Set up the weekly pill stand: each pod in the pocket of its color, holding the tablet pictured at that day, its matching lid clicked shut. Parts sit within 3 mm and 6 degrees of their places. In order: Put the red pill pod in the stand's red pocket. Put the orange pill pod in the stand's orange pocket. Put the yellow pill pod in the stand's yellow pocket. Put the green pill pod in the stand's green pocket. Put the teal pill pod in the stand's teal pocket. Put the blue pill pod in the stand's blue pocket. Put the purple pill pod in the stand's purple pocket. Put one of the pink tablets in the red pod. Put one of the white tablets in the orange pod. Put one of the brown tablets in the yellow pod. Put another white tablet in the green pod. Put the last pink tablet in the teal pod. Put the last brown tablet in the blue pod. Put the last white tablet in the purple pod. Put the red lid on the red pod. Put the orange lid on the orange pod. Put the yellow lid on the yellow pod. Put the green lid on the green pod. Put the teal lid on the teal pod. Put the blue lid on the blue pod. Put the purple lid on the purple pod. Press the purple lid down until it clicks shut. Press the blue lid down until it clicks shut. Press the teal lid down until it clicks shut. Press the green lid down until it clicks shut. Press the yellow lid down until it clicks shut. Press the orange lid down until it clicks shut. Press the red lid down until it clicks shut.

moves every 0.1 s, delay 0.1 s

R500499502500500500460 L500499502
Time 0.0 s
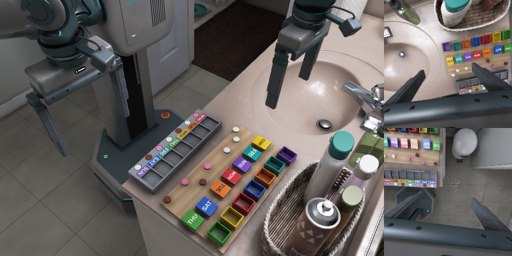C547 R451614354500600500430500428128e369564367 L554622394500600500430500428128e569568477

R503499501500503500460 L501499505
R507500501500508500460 L504499511
R517502500500514500462 L509499521
R528505500500519500500 L514499532
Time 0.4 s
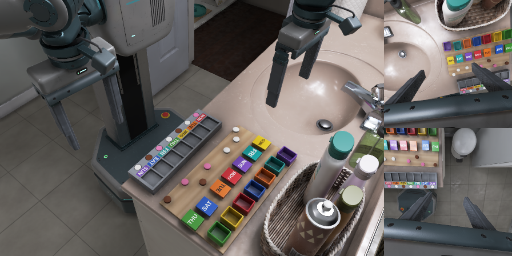C547 R453615354500600500425500434057e371563367 L555622397500600500430500428128e571568480

R541508499500522500500 L518499540
R552511498499523500500e548479494 L519499543
R559514497499524500500e557479495 L519499544
R563516496499524499500e561489492 L518499543e521500538
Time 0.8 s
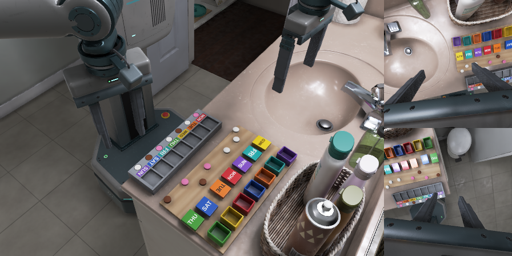C547 R470619353499600500409499458057e386556365 L562622411500600500430500428128e581569494

R564519496500524499500e563500489 L518499543e519500539
R564521496500523499500 L518499543
R563524497499523499500 L518499543
R562527497499523499500 L519499544
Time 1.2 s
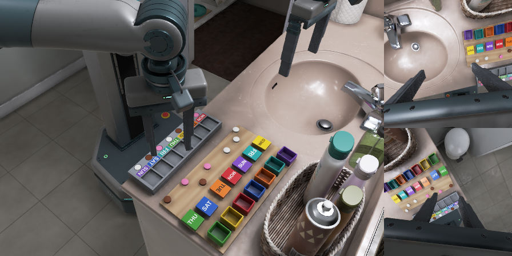C547 R493626351499600501401499486057e409556362 L568623426500600500430500428128e587569508

R560530497499524499500 L519499544
R558533496499524499500e563511502 L519499543
R554538496499524499500e560514504 L518499543
R550544497499524499500e557519504 L518499543
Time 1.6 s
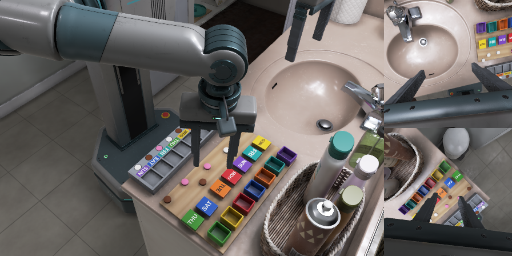C547 R514638350499600500401499515057e431559363 L575622441500600500430500428128e592571523

R543549497499524499500e550525503 L518499543
R535553498499523499500e541535498 L518499542
R524552498499523499500e530538495 L518499542
R515547499500523499500 L517499542
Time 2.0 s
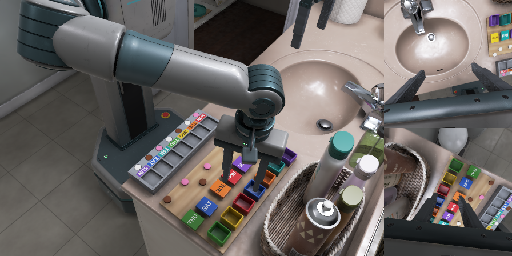C547 R528657350499600500410499543057e446569363 L582623456500600500430500428128e595573539

R507537499500520499500 L514499537
R502525500499515499500 L511498529
R500514500499509499500 L506499518
L503499508
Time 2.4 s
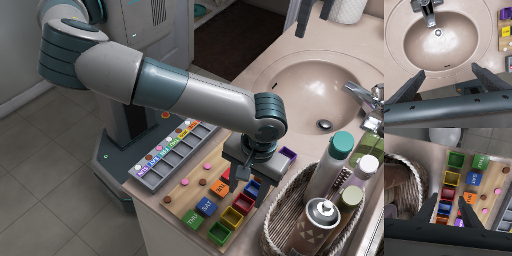C547 R530667349500600500420500560057e449575363 L586622467500600500430500428128e596575550

hold
hold
hold
hold
hold
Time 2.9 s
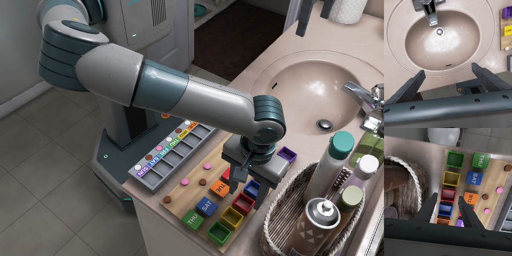C547 R530668349500600500421500561057e449575362 L587623468500600500430500428128e596575550

hold
R498498501 L498498501
hold
L497498501
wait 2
R499499500 L499499500
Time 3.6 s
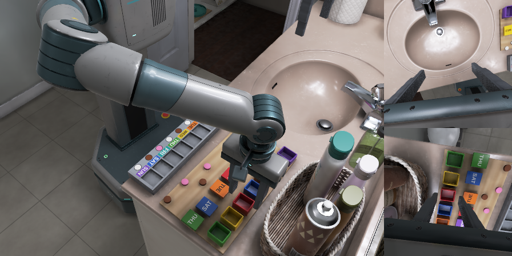C547 R530668349500600500421500561057e449575362 L586622468500600500430500428128e596575550

R499500500
R499506499
R499512499
R499516499
R499515500500501500500
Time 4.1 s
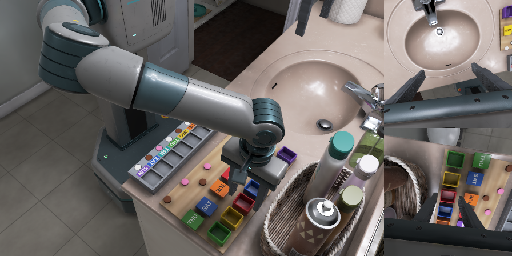C547 R530671349500600500421500561057e449577362 L586622468500600500430500428128e596575550

R499510500
R499505500
hold
hold
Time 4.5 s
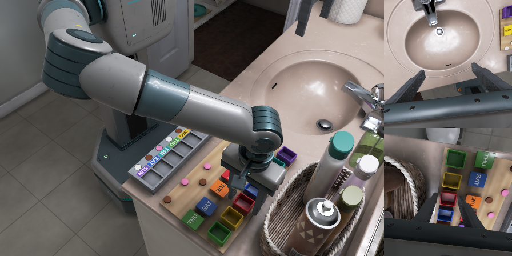C547 R530674349500600500421500562057e450578362 L586622468500600500430500428128e596575550

R499499501500500500480
hold
hold
hold
R499499500500500500493
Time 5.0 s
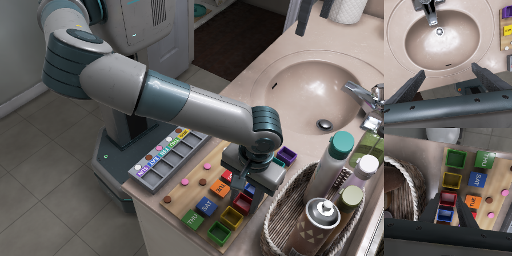C547 R530674349500600500421500562043e450578362 L586622468500600500430500428128e596575550

R499499500500500500504
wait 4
R498494501
R498487501
R498474505
R496465511e495479505
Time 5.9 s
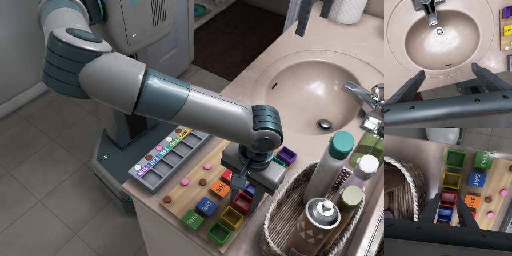C547 R529672349500600500421500562043e449576362 L586622468500600500430500428128e596575550

R491464528
R486471546
R483482560
R482490565e492478507
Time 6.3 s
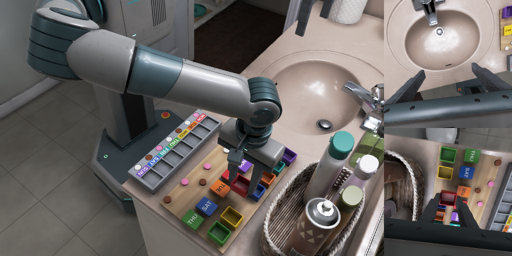C547 R526661360500600499421501562043e444566364 L586622468500600500430500428128e596575550

R481496567e497480508 Le499498499
R481499567e501481509
R481500568e504483510
R481500568e508484511
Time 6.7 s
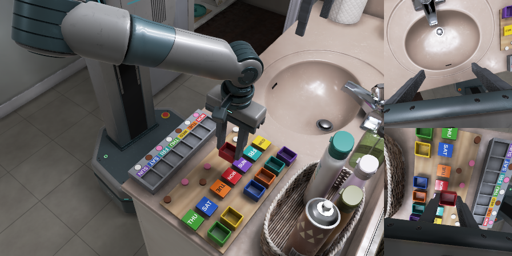C547 R519659386500600499421501562043e443558367 L586622468500600500431500428128e596574550

R481501567e512484514
R482502565e516484515
R483506559
R486509549
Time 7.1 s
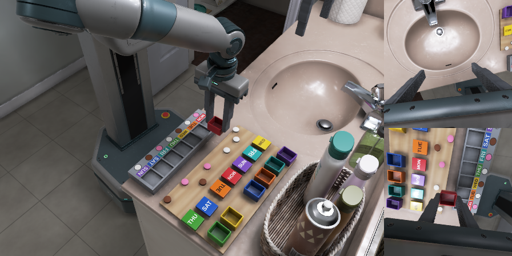C547 R514660406500600499421501562043e448551373 L586622468500600500430500428128e596574550

R490512531
R495513515
R497510505
hold
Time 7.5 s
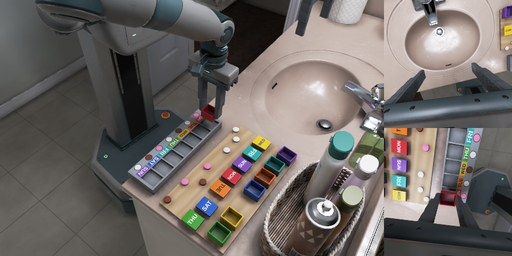C547 R511664417500600500421500562043e452552375 L587622468500600500430500428128e596574550

hold
hold
R499505499
R500511499500501500500
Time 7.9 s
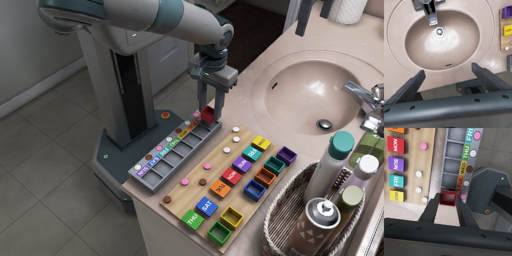C547 R511665417500600500421500562043e453552375 L586622468500600500430500428128e596574550

R500516499
R500515500
R499513500500500499500e506507500
R498510500
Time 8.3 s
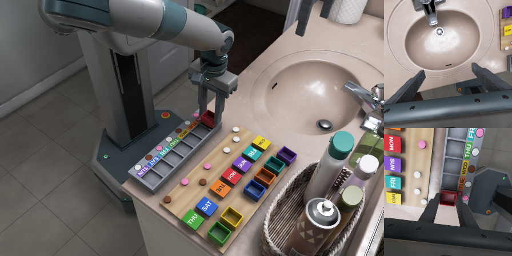C547 R511670417499600500422500562043e455556374 L587622468500600500430500428128e596574550

R498506500
hold
hold
R499500500
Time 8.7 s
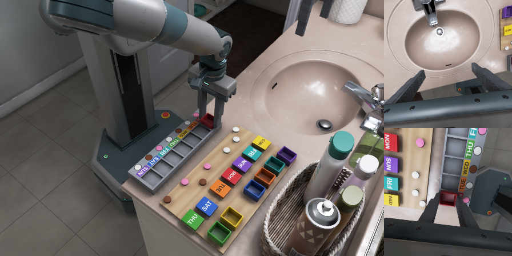C547 R511672417500600500422500562043e456556374 L587622468500600500430500428128e595575550

hold
hold
hold
R499500500500500500511
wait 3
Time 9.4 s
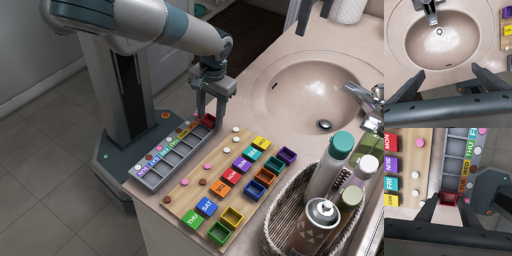C547 R511673417500600500422500562054e456556374 L587622468500600500430500428128e596575550

R499496500
R499491500
R501483497
R505474491
R514472478
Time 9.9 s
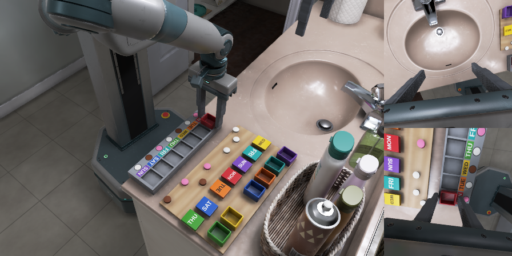C547 R511669416500600500422500562054e453554374 L587622468500600500430500428128e595575550

R524477463500501500500e492503494
R532485452500501500503e498511492
R537493446e505517492
R538497444e510522493
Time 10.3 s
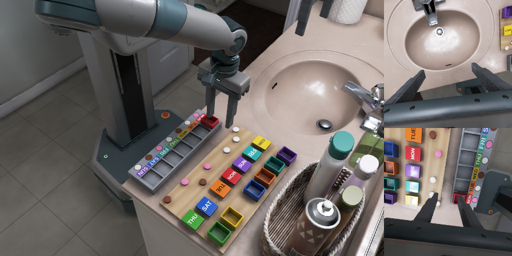C547 R520662403500600500422500563057e451556372 L586622468500600500430500428128e596574550

R538499444e514523495
R538500444499501499500e518525497
R538501444e522526499
R535505448e524527501
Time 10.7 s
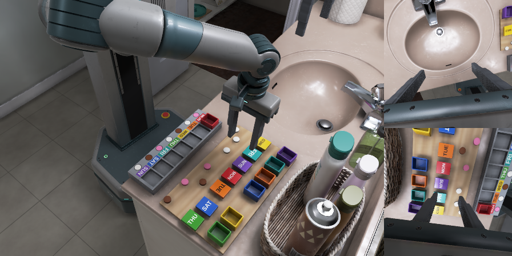C547 R535661383499600501423499564057e457565370 L587622468500600500430500428128e596575550

R530510456
R521514469
R511515483
R504512494
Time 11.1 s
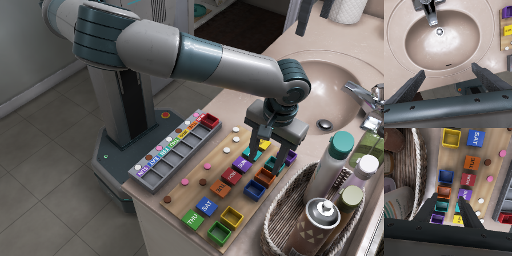C547 R545665369499600501423499564057e463573371 L587622468500600500430500428128e595575550

hold
hold
hold
hold
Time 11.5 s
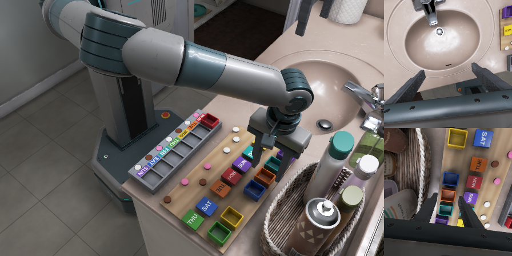C547 R545668368500600500423500564057e464574371 L586622468500600500430500428128e595574550

R498506500
R498512500
R498517500
R499516500
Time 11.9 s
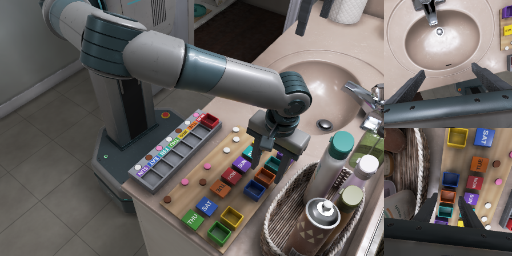C547 R545671368500600500423500564057e464576370 L587622468500600500430500428128e595575550

R499511500
R499506501
hold
hold
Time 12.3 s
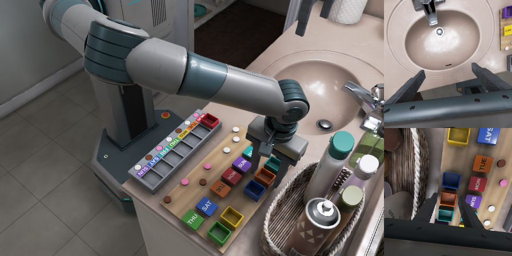C547 R545674368500600500423500564057e465578370 L587622468500600500430500428128e595575550

hold
R499499500500501500480
hold
R499499500500500500500
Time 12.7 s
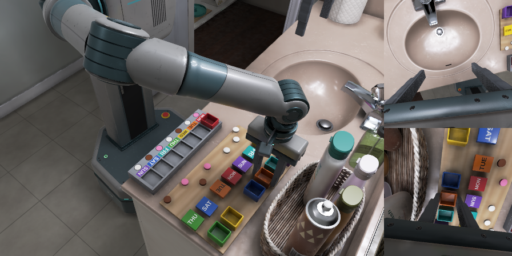C547 R545674368500600500423500564043e465578370 L587622468500600500430500428128e595575550

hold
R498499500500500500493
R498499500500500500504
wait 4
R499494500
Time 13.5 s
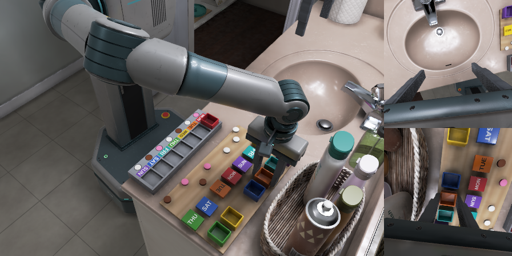C547 R545674368500600500423500564043e465578370 L587622468500600500430500428128e595575550

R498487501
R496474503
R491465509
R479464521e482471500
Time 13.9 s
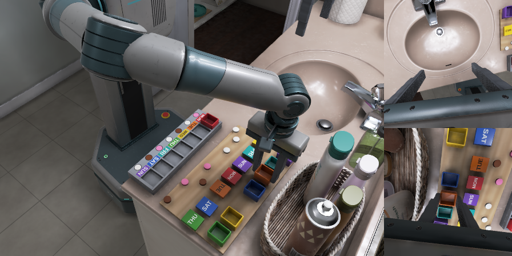C547 R544667369500600500423500564043e463573370 L587622468500600500430500428128e595575550

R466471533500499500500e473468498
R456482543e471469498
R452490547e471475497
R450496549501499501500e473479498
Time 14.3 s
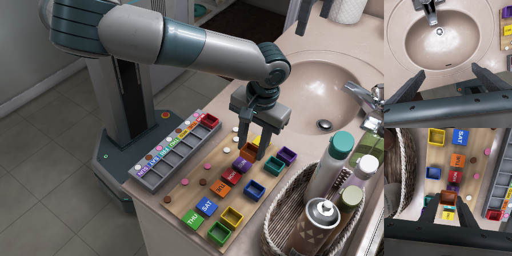C547 R531660382501600499423501563044e452561369 L586622468500600500430500428128e596574550

R450499549e476482499
R450501549e479483501
R451503549501499501500e483485502
R456506543e489489502
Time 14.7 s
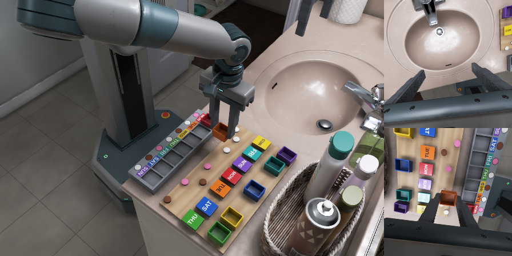C547 R514660399501600499422501563043e443554370 L586622468500600500430500428128e596574550

R464510536e495494501
R477514522e502501500
R489514511
R496510504
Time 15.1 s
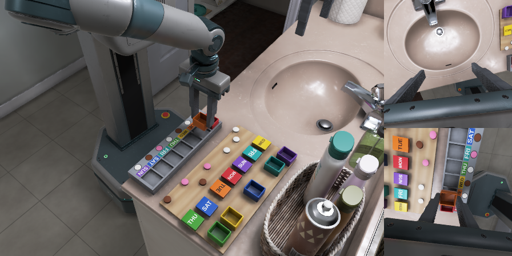C547 R504664409500600499422500562043e443553370 L586622468500600500430500428128e596574550

hold
hold
hold
hold
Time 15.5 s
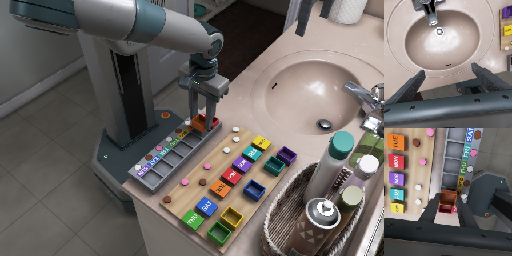C547 R504665409500600500422500562043e443553370 L586622468500600500430500428128e596574550

R500506499
R500512499e504515492
R500515499e504522489
R499514500e503522489
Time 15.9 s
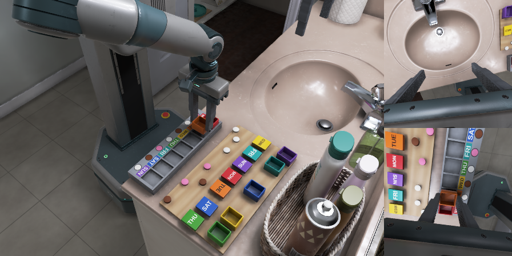C547 R505669409500600500422500562043e444557368 L587622468500600500430500428128e596574550

R499512500
R499510500
R499507500500500499500
hold
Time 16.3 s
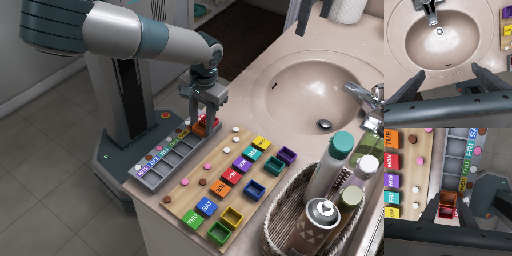C547 R505673409500600500422500562043e445561366 L586622468500600500430500428128e596574550

hold
R499500500
hold
R499500500500500500511
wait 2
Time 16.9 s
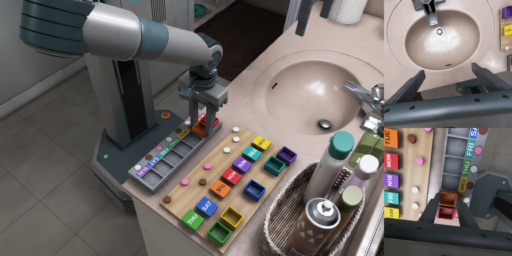C547 R505673408500600500422500562054e445561366 L587622468500600500430500428128e596574550

hold
hold
R499494501
R499488499
R501478493
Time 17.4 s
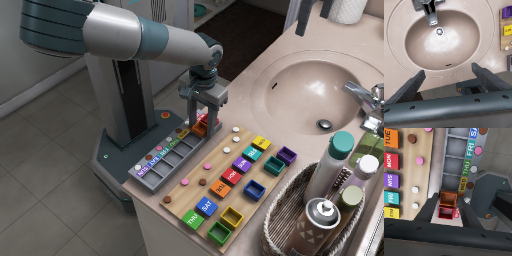C547 R505671409500600500422500562054e445561366 L587622468500600500430500428128e596574550

R503471484
R507473467
R511480451500501500503e481503493
R513489438e483510490
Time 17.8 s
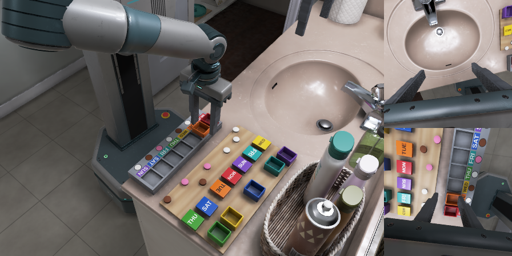C547 R507663399500600500422500562055e438559365 L586622468500600500430500428128e596574550

R514495434e489513491
R514498433
R515499434
R515499433499501500500
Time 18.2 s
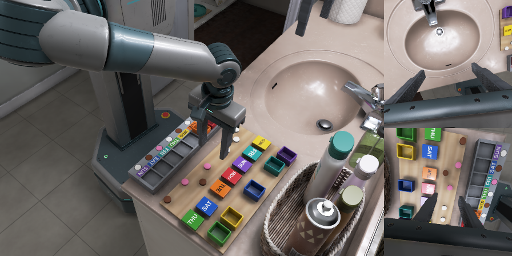C547 R513661375500600501422499563057e434564362 L586622468500600500430500428128e596574550

R515500434
R515501434e512519496
R514503436499501499500e517520497
R513507444e519520498
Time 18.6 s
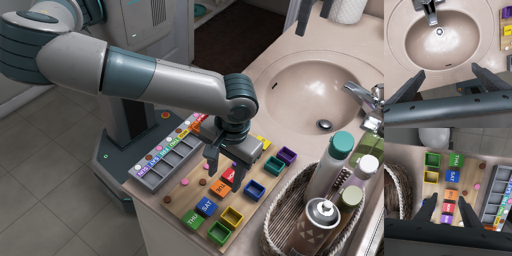C547 R518662351499600501423499564057e437571360 L586622468500600500430500428128e596574550

R510512456
R507515473
R503514487 L499499501
R501509497
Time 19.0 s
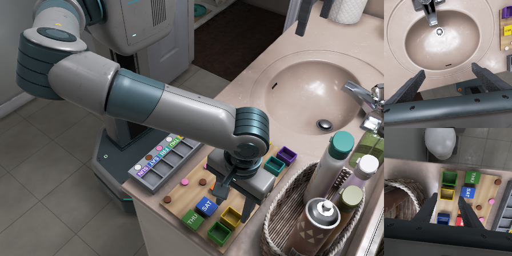C547 R521667339500600501423500564057e441577359 L586622468500600500430500428128e596574550

hold
hold
hold
hold
hold
